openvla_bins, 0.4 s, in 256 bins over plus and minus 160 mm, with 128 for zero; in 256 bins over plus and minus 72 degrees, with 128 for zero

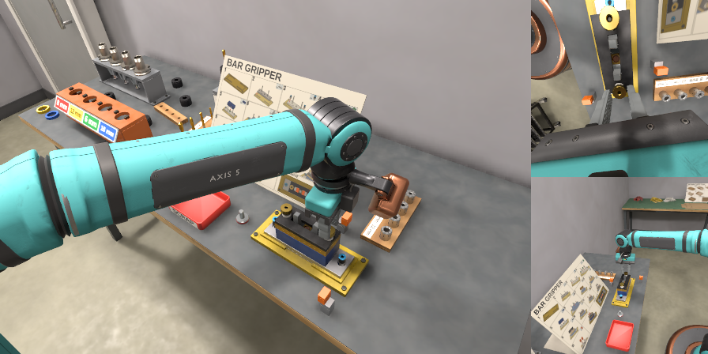R 123 95 680, 8 73 68, 54 -61 58, 28. Camera 666, -9 -73 -68

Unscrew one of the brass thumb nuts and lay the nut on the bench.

128 128 128 135 188 184 65
